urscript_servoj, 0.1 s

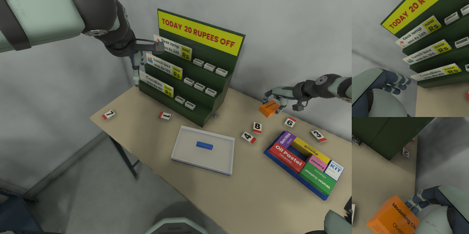R joints 138 34 -17 85 -24 -24 -49, 554 -408 77, 0 0 -100, 90 43 0, 45, tips 12 8 105, 20 66 106, 5 66 105, -8 34 49. L joints 152 15 52 98 56 -20 -9, 525 88 279, 0 0 -100, -100 0 0, 81, tips 13 10 103, 18 -89 104, 3 -89 105, -11 -90 102. Torso joints 691. Base. Camera 129 -4 567, 62 -2 -79, -4 -100 0
servoj([2.4040, 0.5859, -0.3016, 1.4839, -0.4117, -0.4140, -0.8630]) # right
rq_move(113) # right
set_thumb([0.012, 0.008, 0.105]) # right
set_index([0.020, 0.066, 0.106]) # right
set_middle([0.005, 0.066, 0.105]) # right
set_ring([-0.008, 0.034, 0.049]) # right
servoj([2.6590, 0.2620, 0.9005, 1.7110, 0.9742, -0.3494, -0.1614]) # left
rq_move(0) # left
set_thumb([0.013, 0.010, 0.103]) # left
set_index([0.018, -0.089, 0.104]) # left
set_middle([0.003, -0.089, 0.105]) # left
set_ring([-0.011, -0.090, 0.102]) # left
set_torso([0.691])
set_base([0.000, 0.000, 0.0000])

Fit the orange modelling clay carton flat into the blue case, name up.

servoj([2.5187, 0.5686, -0.3648, 1.6572, -0.3223, -0.2700, -0.7915]) # right
rq_move(159) # right
set_thumb([0.013, 0.016, 0.104]) # right
set_index([0.020, 0.062, 0.105]) # right
set_middle([0.005, 0.064, 0.104]) # right
set_ring([-0.008, 0.035, 0.048]) # right
servoj([2.6582, 0.2610, 0.9002, 1.7092, 0.9738, -0.3495, -0.1620]) # left
set_base([0.000, 0.000, -0.0002])
